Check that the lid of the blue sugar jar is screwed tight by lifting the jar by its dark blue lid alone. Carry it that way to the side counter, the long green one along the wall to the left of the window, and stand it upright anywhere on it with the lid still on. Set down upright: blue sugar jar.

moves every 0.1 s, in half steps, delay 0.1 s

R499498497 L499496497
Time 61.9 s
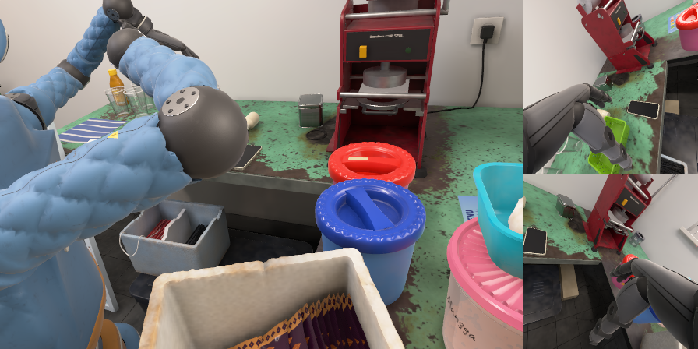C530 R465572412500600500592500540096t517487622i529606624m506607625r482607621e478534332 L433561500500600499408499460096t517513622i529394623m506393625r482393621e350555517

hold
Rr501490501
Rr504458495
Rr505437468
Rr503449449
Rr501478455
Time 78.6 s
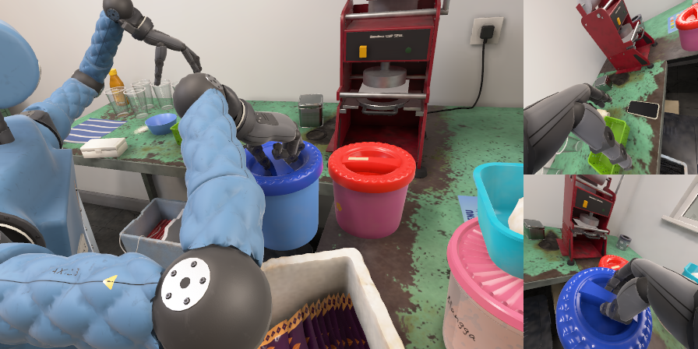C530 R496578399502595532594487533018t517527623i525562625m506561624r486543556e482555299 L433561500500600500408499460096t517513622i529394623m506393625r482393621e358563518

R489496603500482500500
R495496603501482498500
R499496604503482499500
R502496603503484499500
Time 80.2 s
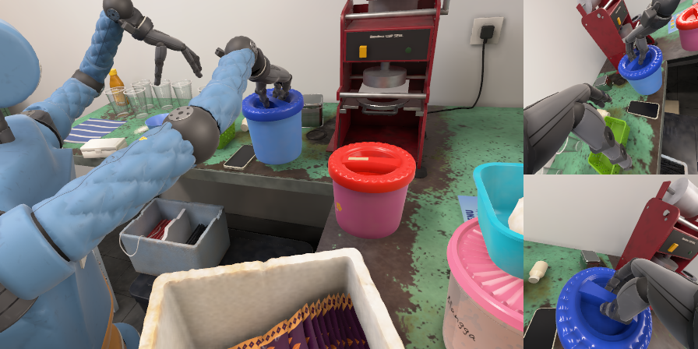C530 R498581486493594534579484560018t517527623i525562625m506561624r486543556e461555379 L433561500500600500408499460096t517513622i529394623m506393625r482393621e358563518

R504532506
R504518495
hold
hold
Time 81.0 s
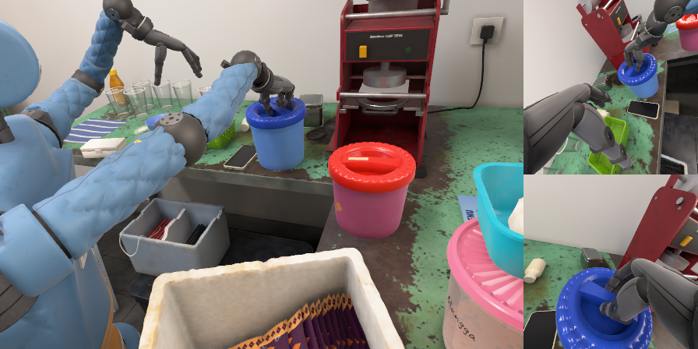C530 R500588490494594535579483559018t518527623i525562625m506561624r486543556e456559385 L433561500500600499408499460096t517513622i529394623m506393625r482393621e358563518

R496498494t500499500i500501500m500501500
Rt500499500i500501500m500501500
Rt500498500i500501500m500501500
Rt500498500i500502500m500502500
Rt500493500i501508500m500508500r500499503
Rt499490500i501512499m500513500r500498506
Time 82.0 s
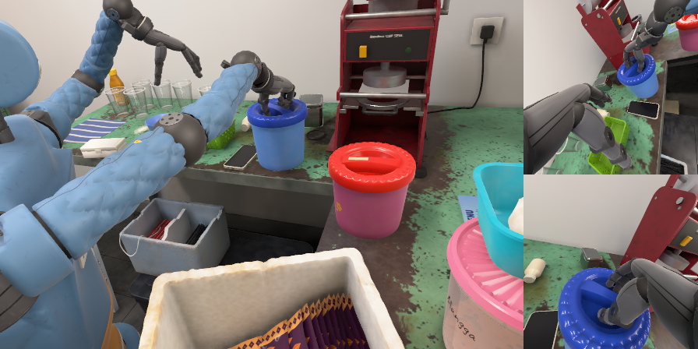C530 R500588490494594535579483559043t517517624i526578624m506575625r487540563e456559385 L433561500500600499408499460096t517513622i529394623m506393625r482393621e358563518

R496490494r500500502
R495472492t499501500i500499500
R490452486t500502500e500466489
R482438470
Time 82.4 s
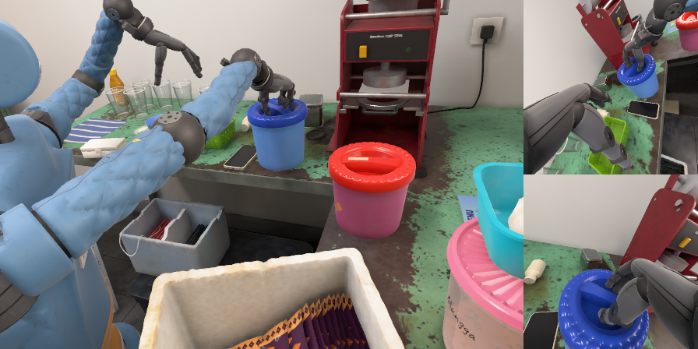C530 R499586490494594535579483559040t516518624i526575625m506574625r487540567e455558385 L433562500500600499408499460096t517513622i529394623m506393625r482393621e358563518

R475434452
R465444440
R460454436
R462462441
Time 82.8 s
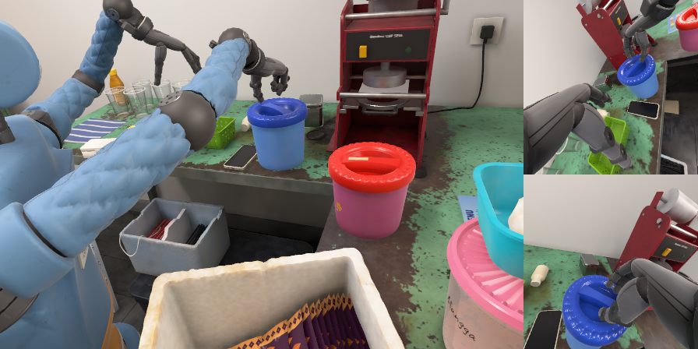C530 R495573481494594535579483559039t516519624i526575625m506574625r487540567e464546373 L433561500500600499408499460096t517513622i529394623m506393625r482393621e358563518

R468468449
R480478469
hold
hold
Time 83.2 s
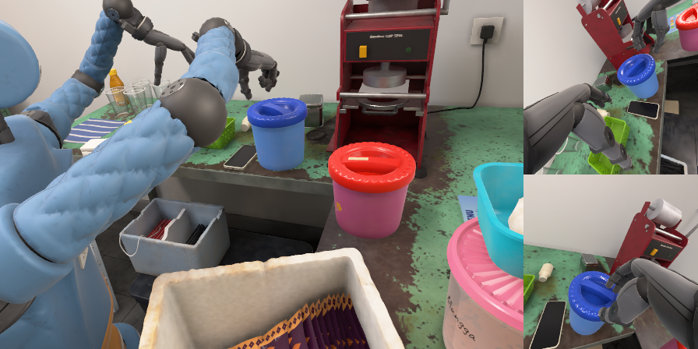C530 R488567471494593535579483559039t516519624i526575625m506574625r487540567e469539361 L433561500500600499408499460096t517513622i529394623m506393625r482393621e358563518

hold
hold
hold
R498496495
R500496494
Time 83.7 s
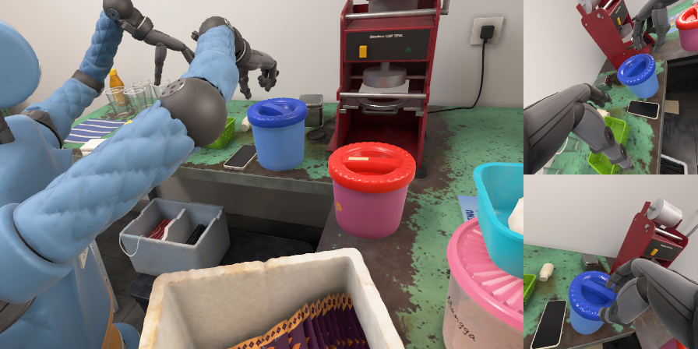C530 R488567471494594535579483559039t516519624i526575625m506574625r487540567e469539361 L433561500500600499408499460096t517513622i529394623m506393625r482393621e358563518

hold
hold
R497498497
hold
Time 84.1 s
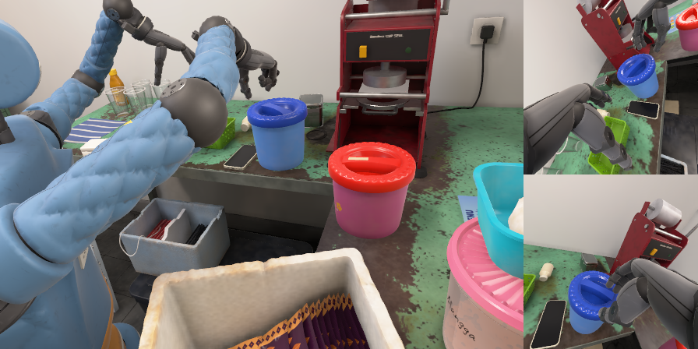C530 R489567471494594535579483559039t516519624i526575625m506574625r487540567e470539361 L433561500500600499408499460096t517513622i529394623m506393625r482393621e358563518

hold
hold
hold
hold
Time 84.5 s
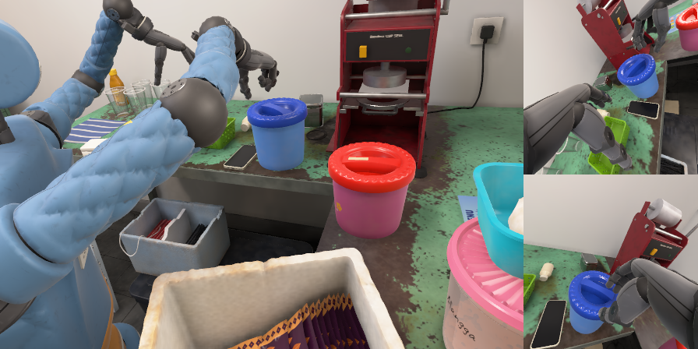C530 R488567471494594535579483559039t516519624i526575625m506574625r487540567e470539361 L433561500500600499408499460096t517513622i529394623m506393625r482393621e358563518

hold
hold
hold
hold
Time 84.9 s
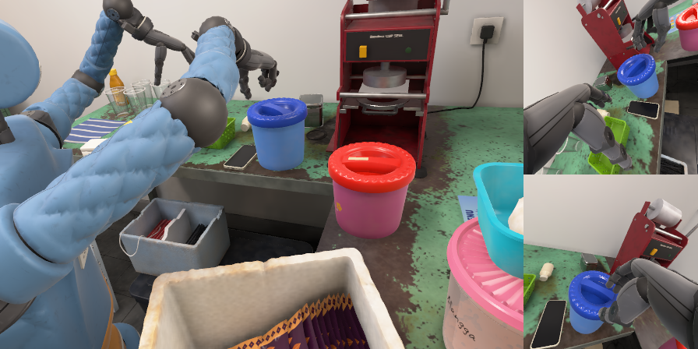C530 R488567471494594535579483559039t516519624i526575625m506574625r487540567e470539361 L433561500500600499408499460096t517513622i529394623m506393625r482393621e358563518

done
